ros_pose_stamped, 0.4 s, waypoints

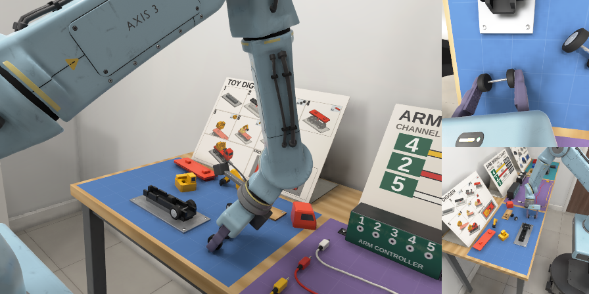R 495 -25 16, -9 49 -87, 98 19 1, 54. Camera 27 -361 372, 75 59 -30, 64 -77 7
pose: {position: {x: 0.4951, y: -0.0247, z: 0.0162}, orientation: {x: -0.613, y: -0.747, z: -0.167, w: 0.197}}
gripper: {position: 0.0538}

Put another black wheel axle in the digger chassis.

pose: {position: {x: 0.4952, y: -0.0246, z: 0.0182}, orientation: {x: -0.613, y: -0.747, z: -0.167, w: 0.197}}
gripper: {position: 0.0437}
